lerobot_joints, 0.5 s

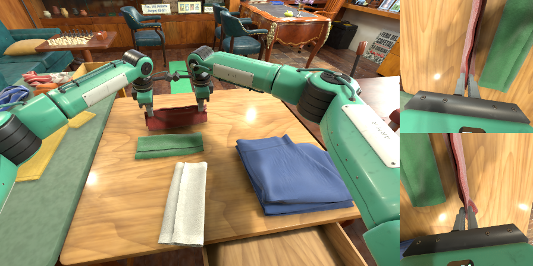R joints 92 17 -92 62 -93 84 -46, 768 -103 880, 14 0 -99, 99 2 14, 7. L joints 85 18 -79 65 76 -91 -42, 761 100 881, 15 0 -99, -99 -3 -15, 8. Torso joints 517. Base. Head -8 42. Camera 140 -12 1314, 73 -10 -67, -14 -99 0
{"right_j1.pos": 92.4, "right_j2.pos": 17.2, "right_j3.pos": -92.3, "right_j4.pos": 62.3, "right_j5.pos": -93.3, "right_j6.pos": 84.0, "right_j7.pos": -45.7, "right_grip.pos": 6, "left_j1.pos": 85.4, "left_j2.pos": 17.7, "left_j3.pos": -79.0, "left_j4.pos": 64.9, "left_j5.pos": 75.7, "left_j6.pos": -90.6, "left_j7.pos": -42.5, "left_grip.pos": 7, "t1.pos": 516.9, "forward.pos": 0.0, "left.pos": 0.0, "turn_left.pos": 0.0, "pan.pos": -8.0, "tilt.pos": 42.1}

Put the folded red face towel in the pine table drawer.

{"right_j1.pos": 96.8, "right_j2.pos": 19.4, "right_j3.pos": -91.0, "right_j4.pos": 67.2, "right_j5.pos": -92.3, "right_j6.pos": 87.6, "right_j7.pos": -42.2, "right_grip.pos": 5, "left_j1.pos": 90.0, "left_j2.pos": 19.1, "left_j3.pos": -78.6, "left_j4.pos": 69.1, "left_j5.pos": 77.9, "left_j6.pos": -93.6, "left_j7.pos": -41.0, "left_grip.pos": 7, "t1.pos": 516.7, "forward.pos": 0.2, "left.pos": 0.0, "turn_left.pos": 0.0, "pan.pos": -8.0, "tilt.pos": 42.0}
